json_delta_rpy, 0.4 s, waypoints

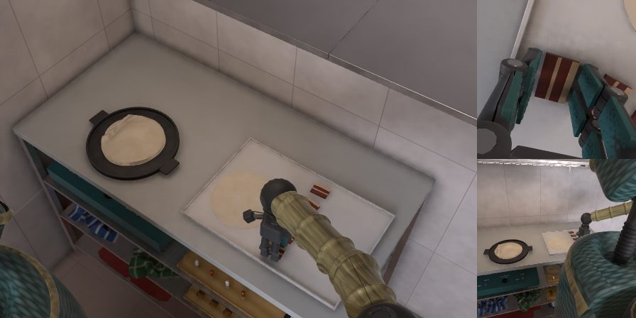R 644 -256 33, -1 0 -100, 100 8 -1, 41. Camera -16 -600 1340, 51 35 -78, 55 -83 -1

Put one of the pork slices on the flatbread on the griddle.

{"arm": {"position": {"x": 0.1, "y": 0.7, "z": -8.5}, "rotation": {"roll": 0.0, "pitch": -0.2, "yaw": 0.0}}}
